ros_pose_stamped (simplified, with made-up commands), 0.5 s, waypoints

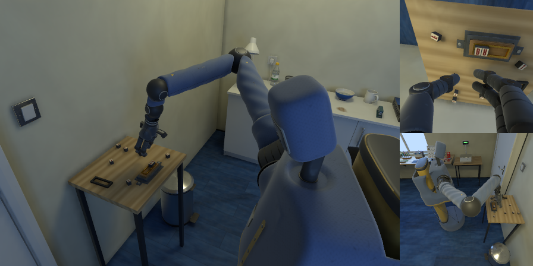R 673 -475 899, 29 -13 -95, 20 98 -7, 28, tips 0 -26 176, 15 24 178, -15 24 178. Base. Camera 216 491 1658, 16 -83 -54, -98 -21 2
pose: {position: {x: 0.6727, y: -0.4754, z: 0.8990}, orientation: {x: 0.095, y: 0.983, z: -0.051, w: 0.151}}
gripper: {position: 0.0278}
thumb: {thumb_x: 0.0000, thumb_y: -0.0261, thumb_z: 0.1764}
index: {index_x: 0.0152, index_y: 0.0244, index_z: 0.1780}
middle: {middle_x: -0.0152, middle_y: 0.0241, middle_z: 0.1779}
base: {forward: 0.0000, left: 0.0000, turn_left: 0.000}

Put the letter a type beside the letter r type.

pose: {position: {x: 0.7005, y: -0.5105, z: 0.8990}, orientation: {x: -0.299, y: 0.945, z: -0.097, w: 0.089}}
thumb: {thumb_x: 0.0000, thumb_y: -0.0264, thumb_z: 0.1763}
index: {index_x: 0.0152, index_y: 0.0241, index_z: 0.1780}
middle: {middle_x: -0.0152, middle_y: 0.0246, middle_z: 0.1779}
